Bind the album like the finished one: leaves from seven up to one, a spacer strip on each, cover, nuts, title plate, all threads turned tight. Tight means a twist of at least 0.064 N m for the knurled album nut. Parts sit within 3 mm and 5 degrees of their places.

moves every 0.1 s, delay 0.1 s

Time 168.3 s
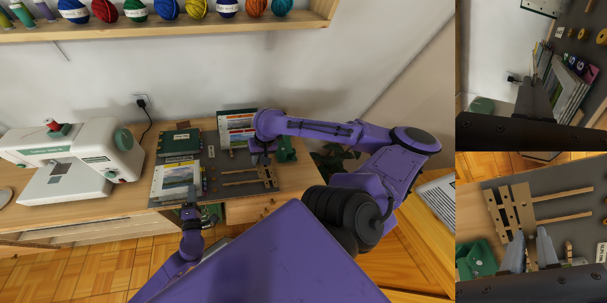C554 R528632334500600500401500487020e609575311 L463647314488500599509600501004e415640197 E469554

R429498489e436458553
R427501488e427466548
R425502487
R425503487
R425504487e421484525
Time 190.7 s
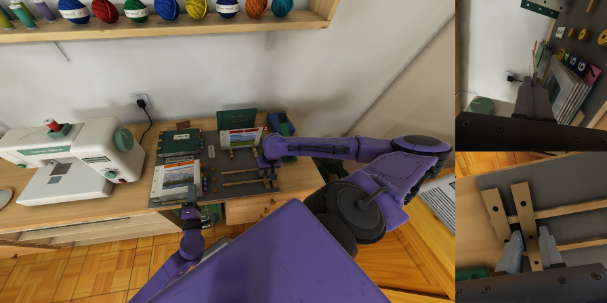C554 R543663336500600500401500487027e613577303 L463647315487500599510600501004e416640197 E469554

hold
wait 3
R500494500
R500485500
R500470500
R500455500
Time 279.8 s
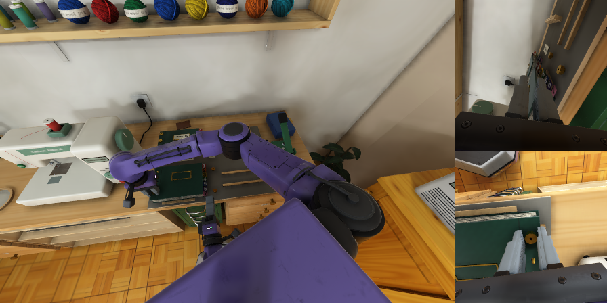C554 R423653310500600500405500468022e505588325 L482650303487500599510599501013e426643194 E469554

R500500500500424500500
R500501500500424500500e500513496
R500500500500424500500
R500500500500424500500e502514496
R501500500500424501500
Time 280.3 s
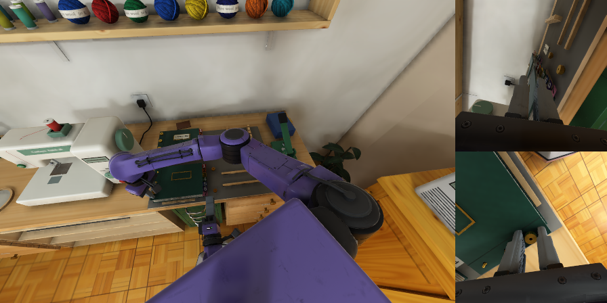C554 R423654310500600500479500402022e506593323 L482650303487500599510599501013e426643194 E469554

R501500500500424501500e502513497
R500500501500424501500
R500500500500424500500e500511495
R500500500500423500500
R500500500500423500500e500510495
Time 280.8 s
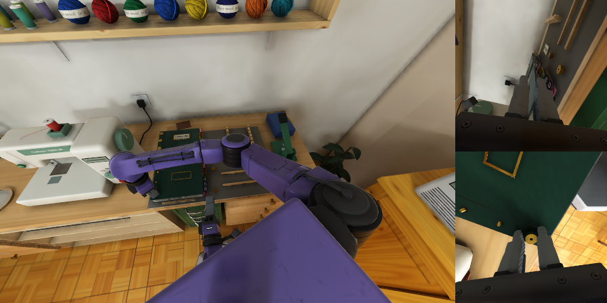C554 R423654310500600500574500433022e506597322 L482650303487500599510599501013e426643194 E469554

R500500500500424501500
R500500500500424501500e501510496
R500500500500428501500
R500500500501447501500e500507497
R500500500501469500500
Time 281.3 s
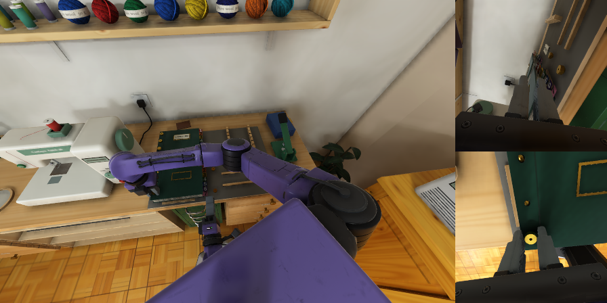C554 R423654310500600500596500529022e506600321 L482650303487500599510599501013e426643194 E469554

hold
R500500500500496500500
hold
hold
R500500500500523500487e500498501
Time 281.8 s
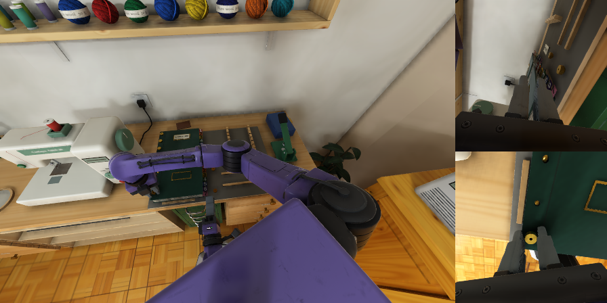C554 R423654310500600500589500545022e506601320 L482650303487500599510599501013e426643194 E469554

R500500500500547500500e500496502
R500500500500565500500
R500500500500572500500e499492504
R500500500500575499500e499492503
R500500500500576499500
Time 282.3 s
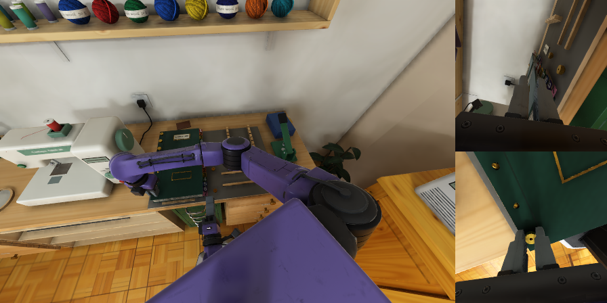C554 R423654310500600500595500469016e506599321 L482650303487500599510599501013e426643194 E469554

R500500500500576499500e499491503
R500500500500576500500e500493503
R500500500500576500500
R500499500500577500500e499491503
R500499500500577500500
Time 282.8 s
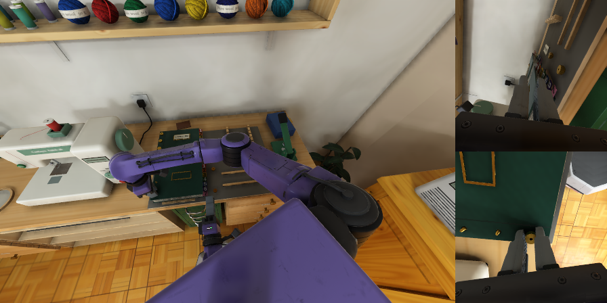C554 R423654310500600500531500405016e506596322 L482650303487500599510599501013e426643194 E469554

R500499500500576500500e499490503
R500499500500576500500
R500499500500576500500e500490503
R500499500499576500500
R500499500499576500500e498491502
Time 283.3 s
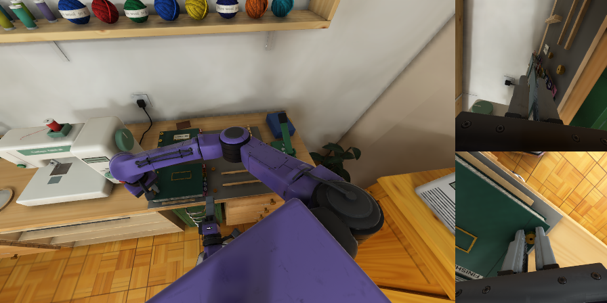C554 R423654310500600500433500426016e506591324 L482650303487500599510599501013e426643194 E469554

R500499500500577500500
R500499500500573499500e498489501
R500499500500553500500
R500499500500527500510
R500499500500490500505
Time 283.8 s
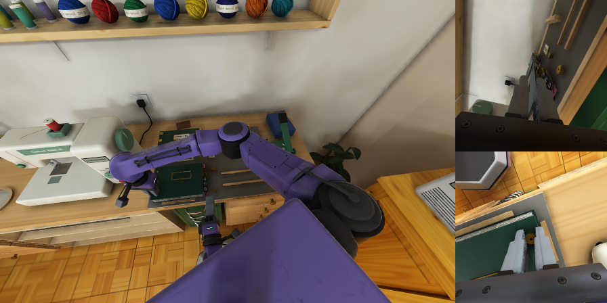C554 R423654310500600500400500509016e505587325 L482650303487500599510599501013e426643194 E469554

R500500500500459500500e502507499
R500500500500439500500e502512498
R500500500500429500500
R501500500500426500500e503513498
R500500500500425500500
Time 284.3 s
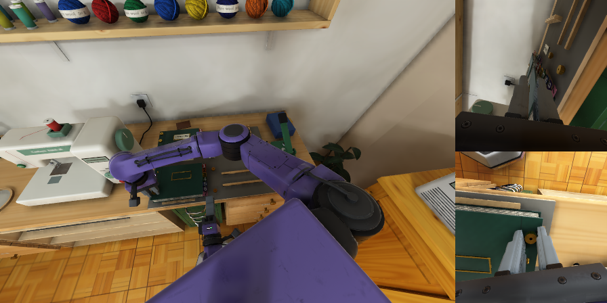C554 R423653310500600500413500450021e505589324 L482650303487500599510599501013e426643194 E469554

R500501500500425500500e503513497
R500500500500424500500e501513496
R500500500500424500500
R500500500500424500500e502512496
R500500500500425501500
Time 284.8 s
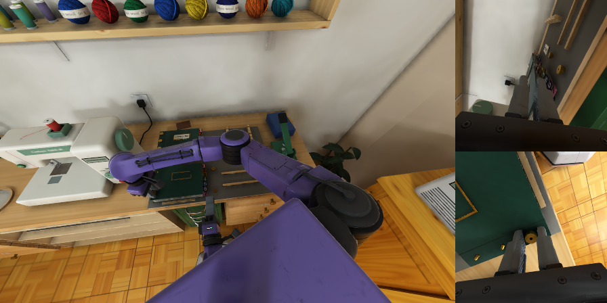C554 R423654310500600500499500400021e506594323 L482650303487500599510599501013e426643194 E469554

R500500500500425501500e502512497
R501500500500425500500
R500500500500428500500e501510496
R500500500500447500500
R500500500500473500488
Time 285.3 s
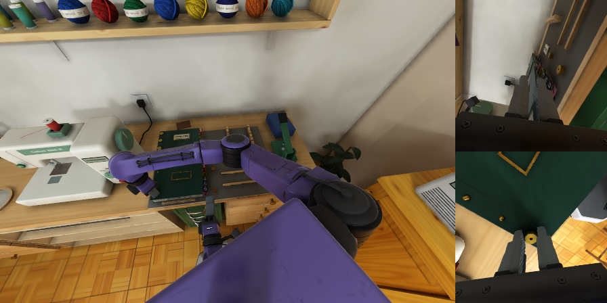C554 R423653310500600500584500446021e506597322 L482650303487500599510599501013e426643194 E469554

R500500500500510500500e500500500
R500500500500541500500
R500500500500561500500e500493503
R500500500500570500500e500492503
R500500500500573500500
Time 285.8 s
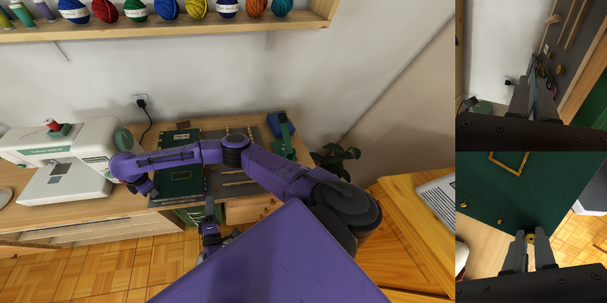C554 R423654310500600500565500424015e506597322 L482650303487500599510599501013e426643194 E469554

R500500500500573499500e499490503
R500500500500574499500e499490503
R500500500500574499500e499492502
R500500500500574500500
R500500500500571500500e499490503
